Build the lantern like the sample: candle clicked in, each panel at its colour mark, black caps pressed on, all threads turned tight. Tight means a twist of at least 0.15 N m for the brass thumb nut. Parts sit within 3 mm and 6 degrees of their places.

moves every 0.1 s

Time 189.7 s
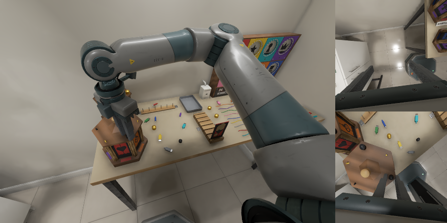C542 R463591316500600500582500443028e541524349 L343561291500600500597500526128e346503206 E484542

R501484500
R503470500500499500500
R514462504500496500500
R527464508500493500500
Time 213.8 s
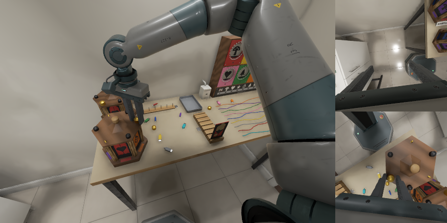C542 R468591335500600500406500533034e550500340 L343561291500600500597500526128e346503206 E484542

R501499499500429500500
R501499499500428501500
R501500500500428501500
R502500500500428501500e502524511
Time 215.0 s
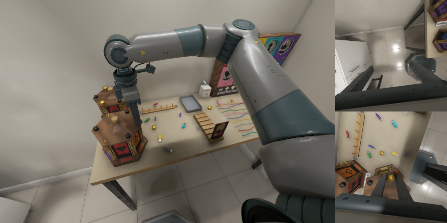C542 R468591335500600500545500411034e552522349 L343561291500600500597500526128e346503206 E484542

R501499499500428500500e497517505
R501499500500428500500
R501499499500427500500
R501499499499427500500
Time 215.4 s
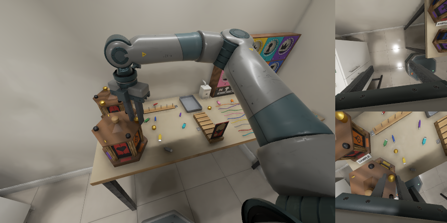C542 R468591335500600500595500470034e551527351 L343561291500600500597500526128e346503206 E484542

R501500499500428500500e497516504
R501500500500428500500
R502499499500428500500
R502499499500428500500
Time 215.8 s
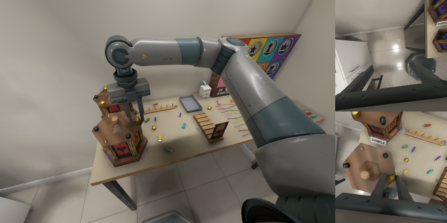C542 R468591335500600500588500547034e551533352 L343561291500600500597500526128e346503206 E484542

R501499499500428500500
R501500499500428500500e496513502
R501499500500431500500
R501499500500450500500
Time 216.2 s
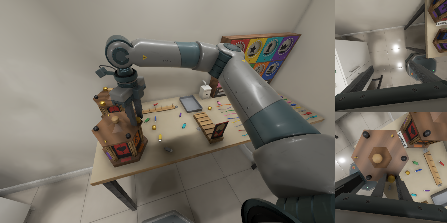C542 R468592335500600500530500595034e550537353 L343561291500600500597500526128e346503206 E484542

R501499499500471500500
hold
R501499499500496500466
hold
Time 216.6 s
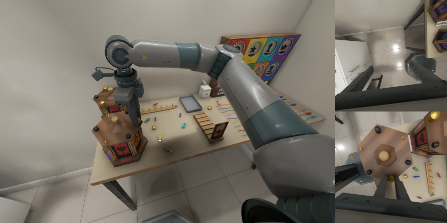C542 R468591335500600500514500599024e550538353 L343561291500600500597500526128e346503206 E484542

hold
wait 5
R502499499
hold
hold
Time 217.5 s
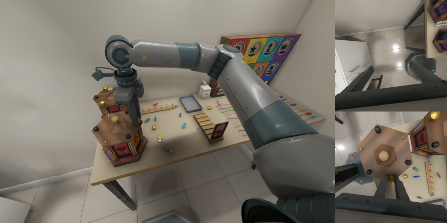C542 R468591335500600500514500599024e550538353 L343561291500600500597500526128e346503206 E484542

R502499499500522500500
R502499499500544500500
R502499499500561500500
R502499499500568500500e503487498
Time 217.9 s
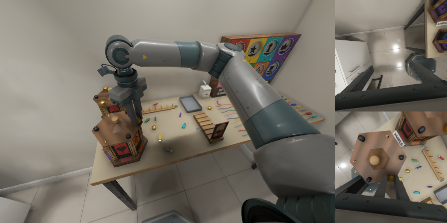C542 R468591335500600500556500583024e550537353 L343561291500600500597500526128e346503206 E484542

R502499499500571500500
R502499498500572500500
R502499498500572500500
R502499498500572500500e501484496
